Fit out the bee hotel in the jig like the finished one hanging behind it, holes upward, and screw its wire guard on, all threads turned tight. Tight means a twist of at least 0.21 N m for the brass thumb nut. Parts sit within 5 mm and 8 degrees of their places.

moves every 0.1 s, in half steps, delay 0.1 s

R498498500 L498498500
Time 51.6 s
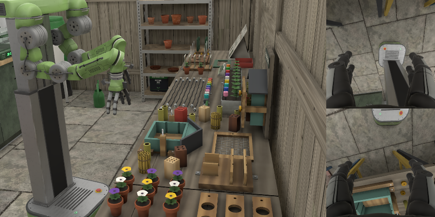C520 R438657680500600500538500592126t518426647i518574647m482574647r482426647e366615697 L430657773500600500462500408126t518574647i518426647m482426647r482574647e362620800

R498494500 L498494500
R498480500e500482500 L498482500e500482500
R498464500e500466500 L498464500e500466500
R498450500e502454500 L498450500e502456500
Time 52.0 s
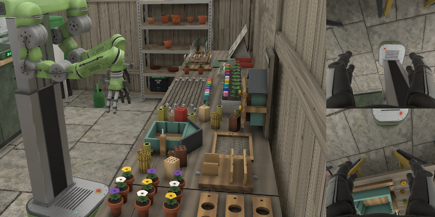C520 R438653680500600500538500592126t518426647i518574647m482574647r482426647e366611697 L430653773500600500462500408126t518574647i518426647m482426647r482574647e362616800

R496448501e502452500 L498446500e502454500
R498450500e500452500 L498450500e502454500
R498454500e500454500 L498454500e500456500
R498458500e500458500 L498458500e500456500
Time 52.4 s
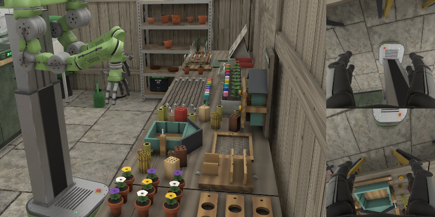C520 R438643680500600500538500592126t518426647i518574647m482574647r482426647e366600697 L430642773500600500462500408126t518574647i518426647m482426647r482574647e362606800

R498468500e500466500 L498468500e498462500
R498484500e500480500 Le498480500
hold
L498498500
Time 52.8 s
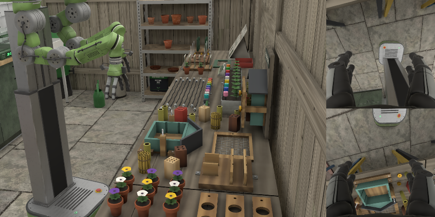C520 R438639680500600500538500592126t518426647i518574647m482574647r482426647e366596697 L430639773500600500462500408126t518574647i518426647m482426647r482574647e362601800

hold
hold
hold
B503498501
B508494502
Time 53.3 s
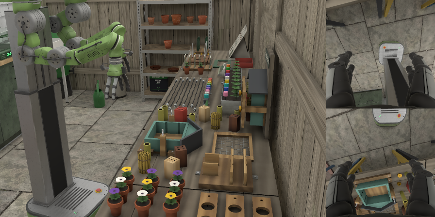C520 R439638680500600500538500592126t518426647i518574647m482574647r482426647e366596697 L430638773500600500462500408126t518574647i518426647m482426647r482574647e362601800

B514489504
B520484506
B526480507
B532476508
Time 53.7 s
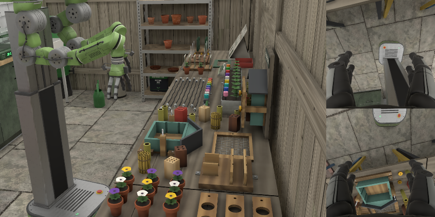C520 R444638673500600500537500593126t518426647i518574647m482574647r482426647e372596688 L434638766500600500463500407126t518574647i518426647m482426647r482574647e367601791

B537472510
B541469512
R500500500 B546466513
B549463514
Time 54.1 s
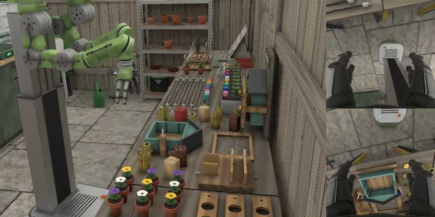C520 R459638657500600500534500594126t518426647i518574647m482574647r482426647e386596671 L445638750500600500466500406126t518574647i518426647m482426647r482574647e377601773

B552461514
B554459515
B556458515
B557457516
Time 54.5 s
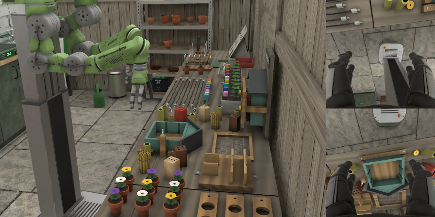C520 R478638638500600500529500596126t518426647i518574647m482574647r482426647e405596649 L461638730500600500471500404126t518574647i518426647m482426647r482574647e391601750

B558456516
B558456516
B557457516
B554459515
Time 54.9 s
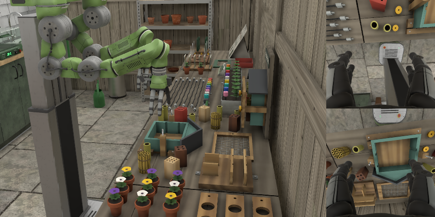C520 R498639620500600500525500597126t518426647i518574647m482574647r482426647e426596625 L476638712500600500475500403126t518574647i518426647m482426647r482574647e408601726

B552461514
B549463513
B546466513
B541469512
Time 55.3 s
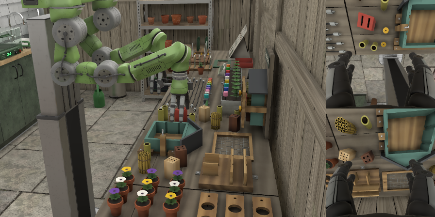C520 R520639602500600500521500598126t518426647i518574647m482574647r482426647e445596606 L494638692500600500479500402126t518574647i518426647m482426647r482574647e422601707

B537472511
B532476509
B527480507
B521484505
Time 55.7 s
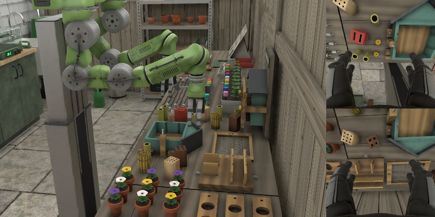C520 R533639592500600500518500598126t518426647i518574647m482574647r482426647e458596594 L505638681500600500482500402126t518574647i518426647m482426647r482574647e433601694

B515488504
B509493503
hold
hold
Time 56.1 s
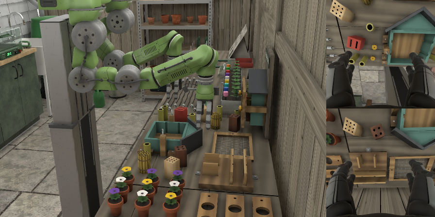C520 R538639588500600500517500599126t518426647i518574647m482574647r482426647e462596590 L509638677500600500483500401126t518574647i518426647m482426647r482574647e436601690

R501498496500508500500t500501500i500499500m500499500r500501500 L511498502t500499500i500501500m500501500r500499500
R511500484500520500500t500507500i500494500m500494500r500506500 L530500498500498500500t500493500i500507500m500507500r500493500
R526504466500536500500t500512500i500488500m500488500r500512500 L561500488500494500500t500488500i500512500m500512500r500488500
R537510452500550500500t500511500i500489500m500489500r500511500 L584500483500490500500t500489500i500511500m500511500r500489500
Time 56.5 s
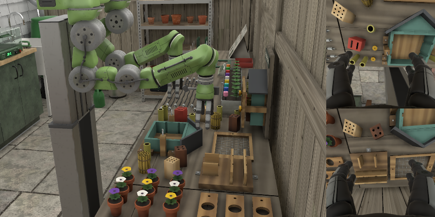C520 R538638587500600500527500596122t518431647i518569647m482569647r482431647e466596589 L512638678500600500484500401122t518569647i518431647m482431647r482569647e444602689

R546518446500560500500t500508499i500490499m500490499r500510499 L600498490500488500500t500491500i500511500m500511500r500489500
R551524449500564498500t500506500i500489500m500489500r500511500e526508489 L603498504500486498500t500494500i500511500m500511500r500489500e600506488
R550528455500566498500t500505500i500489500m500489500r500511500 L592496533500484498500t500496500i500511500m500511500r500489500
R550532464500566498500t500506500i500488500m500488500r500512500 L572496563500482498500t500495500i500511500m500511500r500489500
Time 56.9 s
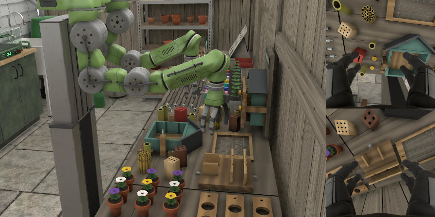C520 R549643576500600500566500575096t518443647i518554647m482554647r482446647e476597585 L534639677499600500493500400095t518557647i518446647m482446647r482554647e464602686

R551536471500566498500t500507500i500489500m500489500r500511500 L544496589499480496500t500493500i500511500m500511500r500489500
R551544478498566498500t500508500i500488500m500488500r500511500 L516500603501480496500t500492500i500511500m500511500r500489500
R550548484498568498500t500508500i500488500m500488500r500512500 L497500609502482498500t500491500i500510500m500510500r500490500
R551550488499568496500t500509500i500488500m500488500r500512500 L489500608500482500500t500491500i500505500m500505500r500495500
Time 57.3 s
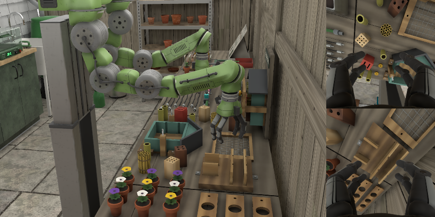C520 R562654569499600500596501528070t518453647i518538647m482538647r482461647e487600581 L542638699500600499509499400071t518547647i518460647m482460647r482540647e470601691

R547550491499562496500t500509500i500488500m500488500r500512500 L487498607502482500500t500491500i500504500m500504500r500496500
R541546492499556496500t500509500i500488500m500488500r500512500 L485498607502482500500t500492500
R531534494500542498500t500512500i500488500m500488500r500512500 L485500607502482500500t500496499i500511498m500511498r500489498
R518520496500526498500t500512500i500494500m500494500r500506500 L484500605502484500500t500498500i500501500m500501500r500499500
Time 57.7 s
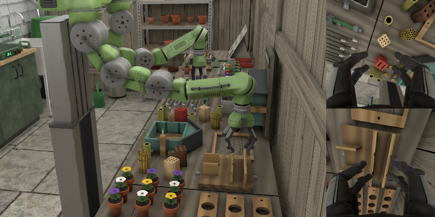C520 R571663567499600500599501488043t518465647i518524647m482524647r482476647e495598580 L540639722500600499523499403055t518537647i518466647m482466647r482534646e471600697

R506508501499512496500t500512500i500495500m500495500r500505500 L485498601502488500500t500499500i500498500m500498500r500502500
Rt500503499i500497499m500497499r500503499 L486500593502490500500e515484534
R498498500t500506498i500488496m500488496r500513496 L489500567502492500500e511486526
Rt500503500i500499500m500499500r500501500 L492500542e507494517
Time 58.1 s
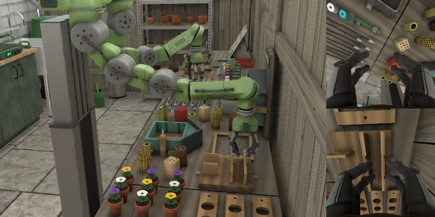C520 R573664567501600499598499482026t518475646i518517646m482517646r482483646e496597580 L537639742500600499531499405056t518536647i518465646m482465646r482535646e473597704

Rt500503501 L495502517e505500507
Rt500503501i500505502m500505502
Rt500505498i500493497m500493497r500507497
R496498499t500502500i500501500m500501500r500499500
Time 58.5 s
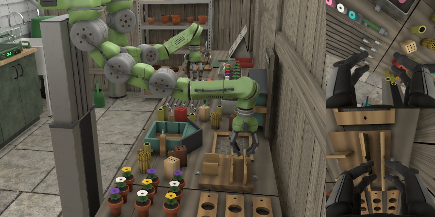C520 R573665567500600499598499482020t518481646i518517646m482517646r482483646e496597580 L537639744500600500531500405056t518536647i518464646m482464646r482536646e474597705

hold
hold
R496496499 L496498499
L495496497
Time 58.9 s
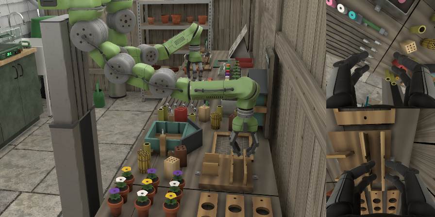C520 R573665567501600499598499482022t518481647i518519646m482519646r482481646e496597580 L537639744500600500531500405056t518536647i518464646m482464646r482536646e473597705

R495498497
hold
hold
hold
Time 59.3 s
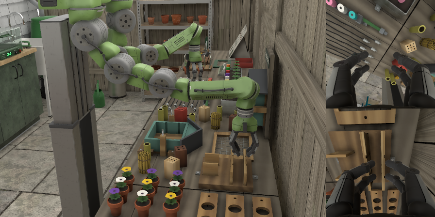C520 R573664567501600499598499482022t518481647i518519646m482519646r482481646e496597580 L537639744500600500531500405056t518536647i518464646m482464646r482536646e473597705

R500506500
R504516497502500502500
R505528497
R505536495
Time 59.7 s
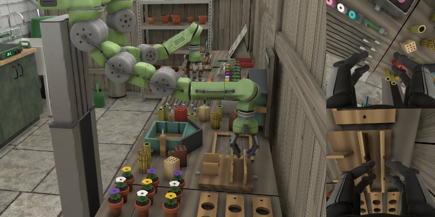C520 R574669567499600500598501482022t518481647i518519646m482519646r482481646e498596579 L537639744500600500531500405056t518536647i518464646m482464646r482536646e473597705

R500534498
R498522498
R496510501
hold
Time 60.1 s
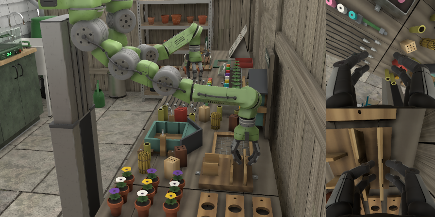C520 R574674566500600500598500482022t518481647i518519646m482519646r482481646e500595579 L537639744500600500531500405056t518536647i518464646m482464646r482536646e473597705

hold
hold
Rt500503500i500498500m500498500r500502500
Rt500505500i500495500m500495500r500504500
Rt500505500r500505500
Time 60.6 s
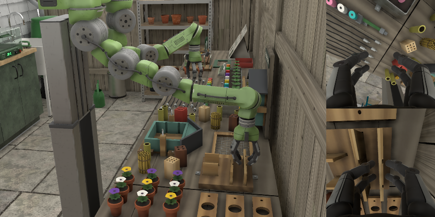C520 R574674567500600500598500482018t518484647i518517646m482517646r482483646e499595579 L537639744500600500531500405056t518536647i518464646m482464646r482536646e473597705

Rt500505500i500495500m500495500r500505500
R496498499t500505500i500495500m500495500r500505500
Rt500505500i500495500m500495500r500505500
Rt500501500i500495500m500495500r500505500
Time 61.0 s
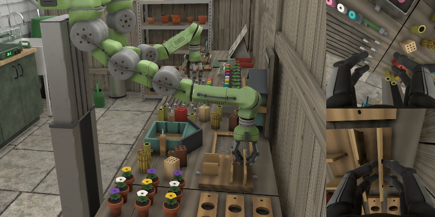C520 R574674566500600500598500482008t518489647i518512647m482512647r482488647e499595579 L537639744500600500531500405056t518536647i518464646m482464646r482536646e473597705

Rt500502499i500498499m500498499r500501499
Rt500507497i500491496m500491496r500508496
Rt500512494i500484492m500484492r500515492
R498496498t500515493i500480490m500480490r500520490
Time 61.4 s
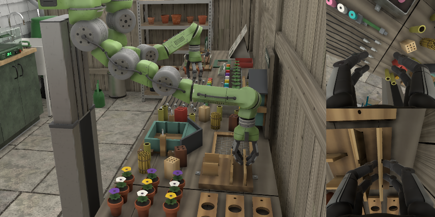C520 R574674566500600500598500482005t518490646i518511646m482511646r482489646e499595579 L537639744500600500531500405056t518536647i518464646m482464646r482536646e473597705

R498484498
R496466499500496500500m500481491r500518492
R494442499500480502500
R492420500501460504500
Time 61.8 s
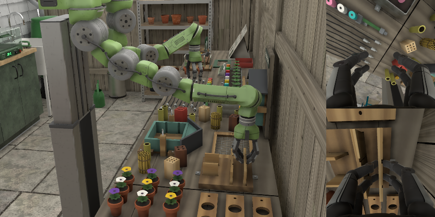C520 R574669566499600500599501485004t518490646i518511646m482510646r482490646e498595579 L537639744500600500531500405056t518536647i518464646m482464646r482536646e473597705

R486410501501442506500
R475414505500432508500
R452438516498428509500
R430466528498428509500
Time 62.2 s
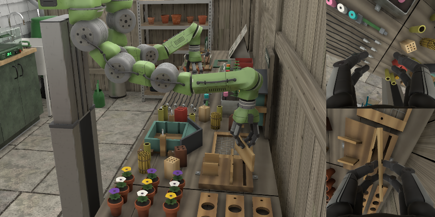C520 R569651568495600498594505535004t518490646i518511646m482510646r482490646e495592581 L537639744500600500531500405056t518536647i518464646m482464646r482536646e473597705

R422486546498430509500
R424492560495428507500
R430498567495428507500
R434500570495428507500
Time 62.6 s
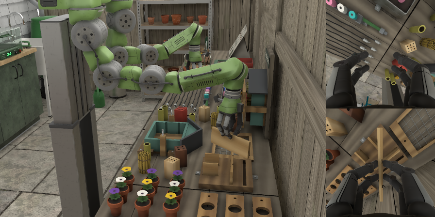C520 R553649579494600492563510577004t518490646i518511646m482510646r482490646e481597588 L537639744500600500531500405056t518536647i518464646m482464646r482536646e473597705

R437500572493428507500
R437500572493428505500
R437500574493428504500
R437500574493428504500
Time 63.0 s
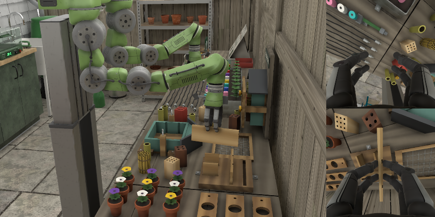C520 R542649593496599485522515596004t518490646i518511646m482510646r482490646e466599595 L537639744500600500531500405056t518536647i518464646m482464646r482536646e473597705

R435500572493430504500
R435500572494430501500
R437500572494430499500e436522509 Le502498500
R439500571494428499500
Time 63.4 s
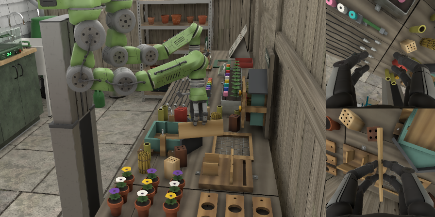C520 R528649611507598479465522591004t518490646i518511646m482510646r482490646e451602599 L537639744500600500531500405056t518536647i518464646m482464646r482536646e473597705

R438502569494430499500
R438500569495430497500
R436502570495430497500
R436504568495430495500
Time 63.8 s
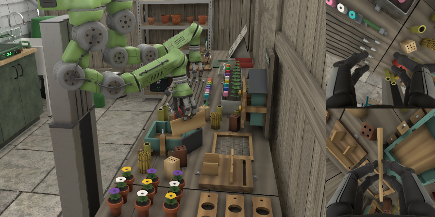C520 R515649626520596482424527559004t518490646i518511646m482510646r482490646e439605597 L537639744500600500531500405056t518536647i518464646m482464646r482536646e473597705

R439508563497434495500
R446512558499440496500
R463516540499456496500
R480518520500472498500
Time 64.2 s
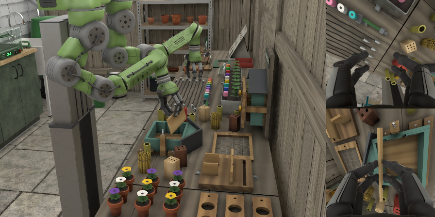C520 R505652639530595490408531522004t518490646i518511646m482510646r482490646e431607593 L537639744500600500531500405056t518536647i518464646m482464646r482536646e474597705

R491510508502486500500
hold
hold
hold
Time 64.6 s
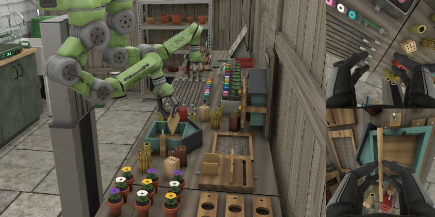C520 R504653640530595492406531516004t518490646i518511646m482510646r482490646e430608592 L537639744500600500531500405056t518536647i518464646m482464646r482536646e474597705

hold
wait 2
R499500496
hold
hold
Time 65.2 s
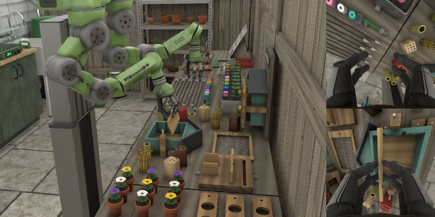C520 R504653640530595492406531516004t518490646i518511646m482510646r482490646e430608592 L537639744500600500531500405056t518536647i518464646m482464646r482536646e474597705

hold
R496508499498500500500
R495516497
R497520496498498498500e500518500 Le500498500
R500516498
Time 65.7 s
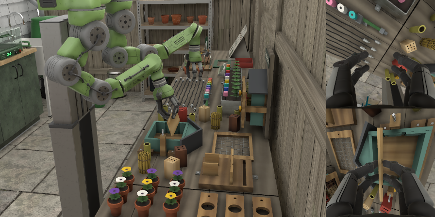C520 R504656639530595491406531516004t518490646i518511646m482510646r482490646e430610592 L537639744500600500531500405056t518536647i518464646m482464646r482536646e473597705

R498510498500500500500
R498506498
R498504500
R498500502502500500500
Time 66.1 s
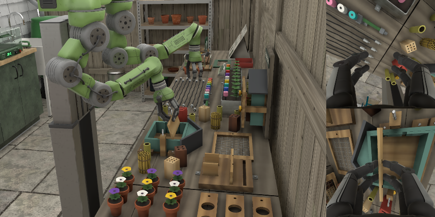C520 R504658639530595491406531515004t518490646i518511646m482510646r482490646e430611592 L537639744500600500531500405056t518536647i518464646m482464646r482536646e473597705

R496502501504500499500
R495502497504500499500
R495502497504500499500
R495500497
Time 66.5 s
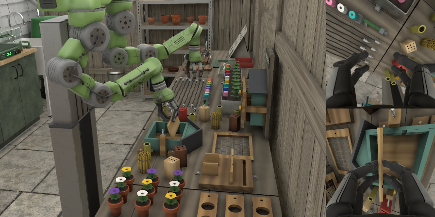C520 R504659640531595494406531516004t518490646i518511646m482510646r482490646e429612591 L537639744500600500531500405056t518536647i518464646m482464646r482536646e473597705

R495500497500500502500
R497498496501500504500
R504498497502500512500
R509498496504500520500
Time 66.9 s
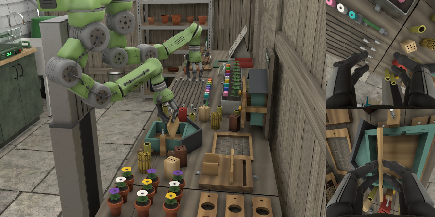C520 R503659639528596494406529516004t518490646i518511646m482510646r482490646e430611592 L537639744500600500531500405056t518536647i518464646m482464646r482536646e473597705

R513500495505500524500
R515500495505500527500
R515504495505500527500
R516504497505500525500
